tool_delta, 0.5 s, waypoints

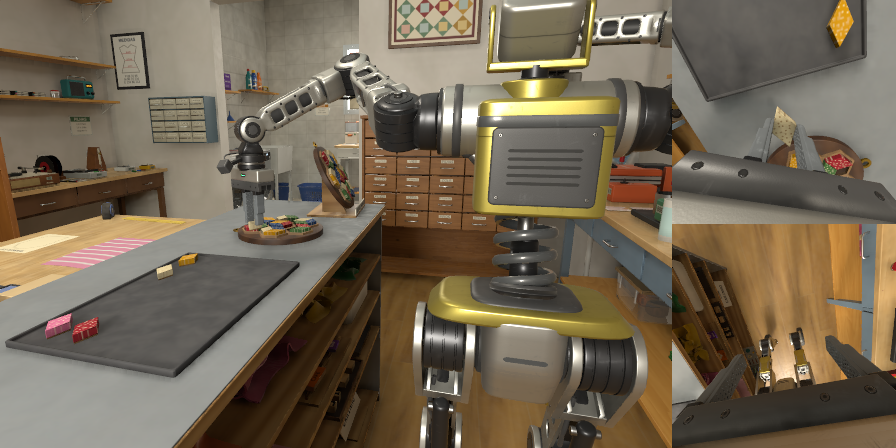R 515 18 1045, 0 100 0, 96 0 -29, 110. L -199 223 980, -1 100 0, -71 0 70, 29. Base. Camera 313, 0 24 97, 100 1 0

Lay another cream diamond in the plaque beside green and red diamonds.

R500500500500500500500 L385539498500499494491 B500500500
